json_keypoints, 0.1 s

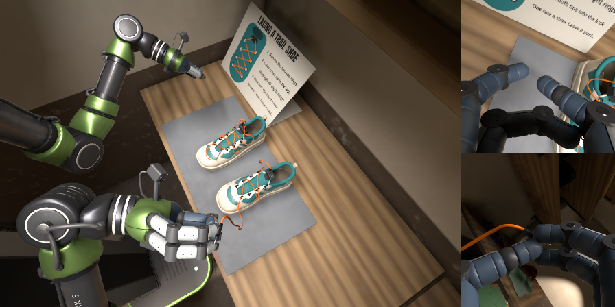R 356 -117 496, 69 -65 34, -52 -11 84, 0, tips 0 -6 128, 12 5 131, -12 3 129. L 518 398 241, 62 -2 -79, 26 -94 23, 0, tips 0 8 145, 12 -17 147, -12 22 98. Base. Camera 361 -136 800, 19 37 -91, 89 -45 0
{"right": {"points": [273.5, -39.7, 455.3, 361.1, -116.0, 487.3, 350.6, -118.2, 504.2], "thumb": [0.0, -5.6, 127.7], "index": [11.5, 4.9, 130.8], "middle": [-11.5, 2.7, 129.1]}, "left": {"points": [444.2, 400.5, 335.2, 521.1, 388.3, 243.4, 515.9, 407.0, 238.7], "thumb": [0.0, 7.5, 145.1], "index": [11.5, -17.4, 146.7], "middle": [-11.5, 21.7, 97.8]}, "base": [0.0, 0.0, 0.000]}

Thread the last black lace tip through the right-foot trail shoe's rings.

{"right": {"points": [271.2, -17.9, 468.3, 370.9, -75.4, 503.8, 361.6, -77.2, 521.4], "thumb": [0.0, -1.9, 125.8], "index": [11.5, 0.3, 128.4], "middle": [-11.5, 0.2, 127.4]}, "left": {"points": [444.2, 400.2, 335.2, 521.1, 388.1, 243.3, 515.9, 406.8, 238.6], "thumb": [0.0, 7.2, 145.0], "index": [11.5, -17.8, 146.8], "middle": [-11.5, 21.3, 98.1]}, "base": [0.0, -0.1, 0.000]}
